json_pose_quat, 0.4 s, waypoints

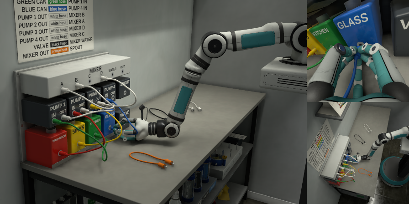R 747 316 48, 93 36 -10, 0 -27 -96, 10, tips 0 -13 146, 13 -4 145, 7 11 146, -7 11 146, -14 -6 145. Base. Camera -103 1576 641, 45 -85 -29, -88 -48 3
{"arm": {"position": [0.747, 0.316, 0.048], "rotation": [0.500, -0.661, 0.337, -0.447], "gripper": 0.010, "thumb": [0.000, -0.013, 0.146], "index": [0.013, -0.004, 0.145], "middle": [0.007, 0.011, 0.146], "ring": [-0.007, 0.011, 0.146], "little": [-0.014, -0.006, 0.145]}, "base": [0.000, 0.000, 0.000]}

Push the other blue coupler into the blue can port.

{"arm": {"position": [0.755, 0.316, 0.048], "rotation": [0.501, -0.660, 0.335, -0.449], "gripper": 0.022, "thumb": [0.000, 0.012, 0.127], "index": [-0.018, 0.006, 0.118], "middle": [-0.012, -0.018, 0.117], "ring": [0.013, -0.019, 0.117], "little": [0.018, 0.006, 0.118]}}
